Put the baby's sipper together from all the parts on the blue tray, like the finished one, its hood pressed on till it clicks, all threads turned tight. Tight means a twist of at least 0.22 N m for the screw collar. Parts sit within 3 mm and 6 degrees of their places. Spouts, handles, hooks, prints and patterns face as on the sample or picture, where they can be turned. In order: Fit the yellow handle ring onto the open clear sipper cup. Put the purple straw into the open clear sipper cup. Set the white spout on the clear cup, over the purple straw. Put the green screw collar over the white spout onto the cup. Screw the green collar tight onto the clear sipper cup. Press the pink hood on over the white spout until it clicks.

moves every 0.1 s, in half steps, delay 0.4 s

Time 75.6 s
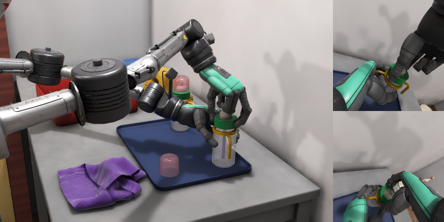C522 R539596486500600498589499455047t514513625i524575625m506576625r490541557l478541552e474557424 L538611486547543423415499447050t515488624i521424625m504422625r488424621l473426610e417581543

Rt500502500i500499500m500499500r501500500
R497500501500498500500t500499500i500501500m500501500r501499501
Rt500499500i500501500m500501500
R500502500502496501500t500498500i500501500m500501500
R500500500502494501500t500497500i500502500m500501500
R500500500500478500500t500495500i500508500m500507500r500500502l500499501
R500500500500440500500t500497500i499508500m500507500r500498503l501497503
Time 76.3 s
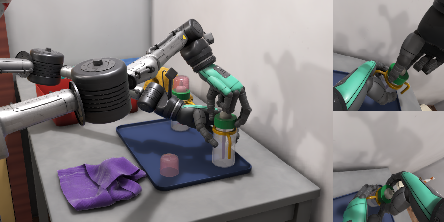C522 R539596486500600498590499456051t514512625i524578626m506579626r491541557l478542551e475557423 L538611486547543423415499447050t515487624i521424625m504422625r488424621l473426610e417581543

R500500500500406500500t501499500i500505500r499499505l500498505e545504393
R499500497502392501500i500501500m500501500
R499498497502390501500i500499500l500500502
R500498500502390501500r500500502l501500502e514520428
R502498501500390500500r500500502
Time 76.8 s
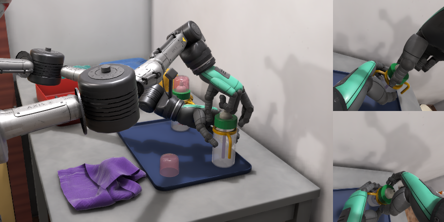C522 R539597487500600498600500494063t514508625i524586626m506586626r491539561l479539554e481557410 L538611486547543423415499447050t515487624i521424625m504422625r488424621l473426610e417581543

R503498499503392499500r500500502
R501500498502396501500r500500502l500500502
R501500498502402501500
R502500501502410501500
R500502500503436499500r500501500
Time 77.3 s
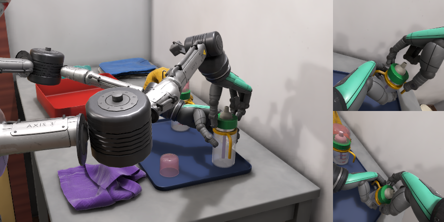C522 R539597487500600497560502580062t515508625i524585626m506586626r490540565l479539558e485563395 L538611486547543423415499447050t515487624i521424625m504422625r488424621l473426610e417581542

R499500502501470498500
hold
R500498500500500500500
R500500500
hold
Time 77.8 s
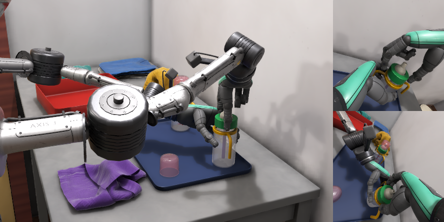C522 R539597487500600499500501600062t515508625i524585626m506586626r490540566l479539559e482564406 L538611486547543423415499447050t515487624i521424625m504422625r488424621l473426610e417581542

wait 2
R499500497500502500500t500503500i500497500m500496500
Rt500504500i500496500m500495500
R499500497500504500500t500504500i500496500m500495500
R500500500500504500500t500504500i500495500m500494500
R500500500500504500500t500504500i500495500m500494500
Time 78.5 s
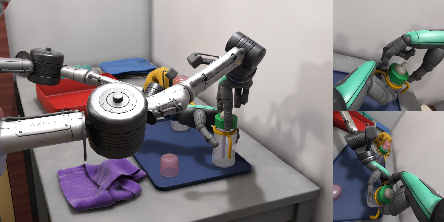C522 R539597487500600499500501600062t515508625i524585626m506585626r490540566l479539559e482564407 L538611486547543423415499447050t515487624i521424625m504422625r488424621l473426610e417581542

R502498501500510500500t500499500i500495500m500494500
R502498501500542500500i500494500m500500499e510500456
R501500498500578500500i500494500m500500499
R499500497500596500500t500503499i500499499m500497499
R499500497500602500500t501511499i499496499m500493499r500500499l500500499
